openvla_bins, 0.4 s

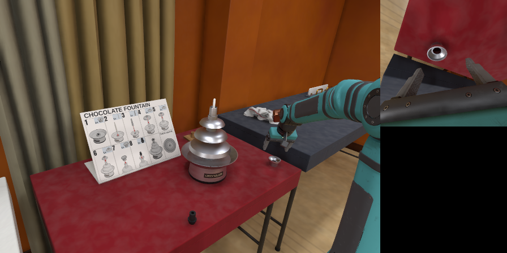R 405 101 1153, -4 66 75, -100 -7 1, 92. Camera 637, 5 -92 -40

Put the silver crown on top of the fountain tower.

133 152 147 128 132 129 214
